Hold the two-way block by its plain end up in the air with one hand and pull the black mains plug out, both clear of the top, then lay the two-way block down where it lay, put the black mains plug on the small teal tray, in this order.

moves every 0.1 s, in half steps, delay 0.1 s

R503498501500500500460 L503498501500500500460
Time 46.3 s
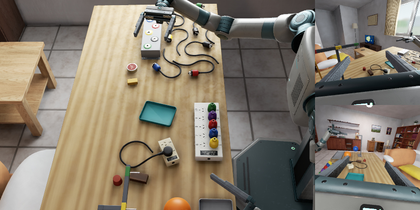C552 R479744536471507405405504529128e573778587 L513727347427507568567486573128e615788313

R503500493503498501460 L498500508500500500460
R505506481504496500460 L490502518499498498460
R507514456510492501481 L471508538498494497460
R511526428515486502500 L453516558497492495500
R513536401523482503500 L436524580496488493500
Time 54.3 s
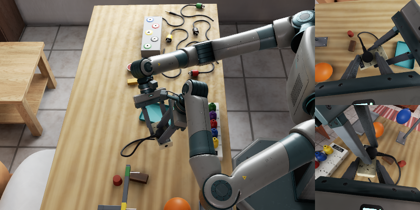C552 R488780432523571433405500468055e537761525 L487773428453588497494500600055e531731349

L501496502500500500460
L504496502500500500460
hold
hold
L504492502e500490500
Re501496497 L504486502497500502500e498478504
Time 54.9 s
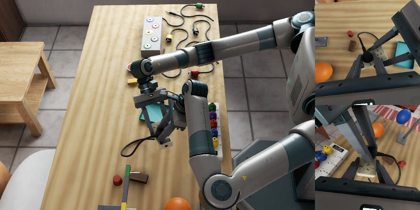C552 R488780432523571433405500468055e537761525 L486772428453588497494500600037e531731349

L504478502495500503500e493468509
Re500500496 L504472502492500502500e493462511
L502466503492500502500e494454513
L502462503492500502500e494456513
L502458503492500502500e495450515
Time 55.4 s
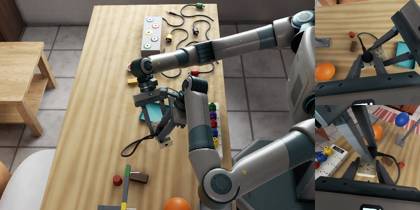C552 R488778432523569431405499467055e537761525 L486770428452588493493504600037e530725350

L502454503492500502500e496446516
L504448502490500503500e497438518
L504442502490500503500e500428519
L504454500491500501500
L504466502
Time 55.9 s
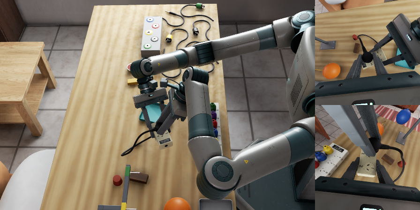C552 R488780432523570433405500468055e537761525 L487762428451587488493510599037e529714353

L501478502
hold
hold
hold
hold
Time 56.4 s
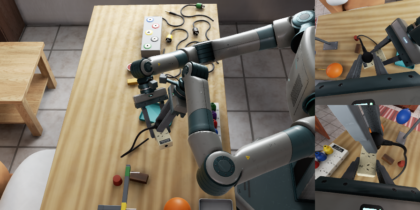C552 R488780432523571433405500468055e537761525 L486759428452587487493512599037e530709354

hold
hold
hold
hold
R507508500 L502496499
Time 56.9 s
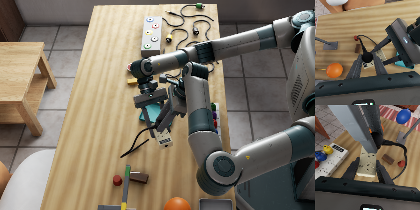C552 R488780432523571433405500468055e537761525 L486759428452587487493512599037e529709354

R511522498 L498496497501500502500
R517550494 L491492489505500501500
R524574490 L485490483507500500500
R529596490501500502500 L478488476512500500500
R527604491e529568499 L474488472512500500500
